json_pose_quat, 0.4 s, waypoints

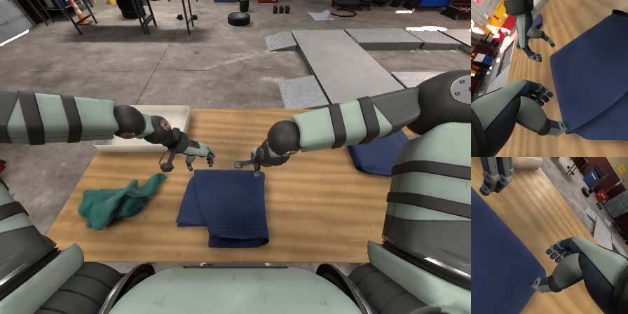R 424 -68 878, -16 5 -99, 99 3 -16, 54, tips 13 6 104, 17 73 105, 3 73 105, -10 73 102. L 423 122 892, -9 9 -99, -38 92 12, 54, tips 12 -6 104, 18 -73 105, 3 -73 106, -11 -73 102. Base. Head 0 55. Camera 126 1 1371, 57 0 -82, 0 -100 0
{"right": {"position": [0.424, -0.068, 0.878], "rotation": [0.077, -0.695, -0.714, 0.037], "gripper": 0.054, "thumb": [0.013, 0.006, 0.104], "index": [0.017, 0.073, 0.105], "middle": [0.003, 0.073, 0.105], "ring": [-0.010, 0.073, 0.102]}, "left": {"position": [0.423, 0.122, 0.892], "rotation": [0.035, 0.197, -0.978, -0.054], "gripper": 0.054, "thumb": [0.012, -0.006, 0.104], "index": [0.018, -0.073, 0.105], "middle": [0.003, -0.073, 0.106], "ring": [-0.011, -0.073, 0.102]}, "base": [0.000, 0.000, 0.000], "head": [0.001, 0.959]}

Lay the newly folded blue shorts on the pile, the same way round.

{"right": {"position": [0.425, -0.067, 0.869], "rotation": [0.077, -0.698, -0.711, 0.037]}, "left": {"position": [0.429, 0.127, 0.889], "rotation": [0.012, -0.028, -0.999, -0.031]}, "head": [0.004, 0.959]}
